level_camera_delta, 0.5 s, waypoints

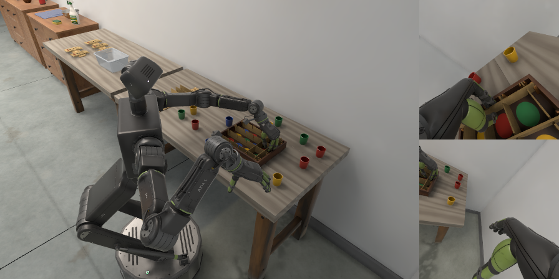R 122 721 664, 0 100 0, 98 0 22, 96, tips 15 -12 123, 21 106 124, 4 106 125, -13 107 122, -28 104 102. L 302 956 1151, 5 100 -4, -72 6 69, 10, tips 14 -27 124, 24 -52 126, 7 -53 126, -10 -43 56, -21 -42 51. Base. Camera 1012, 0 62 79, 100 0 0

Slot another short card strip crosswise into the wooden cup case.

R500500500 L474451542500490500530t501512500i499479500m500480500r500502504l500502504 B500500500
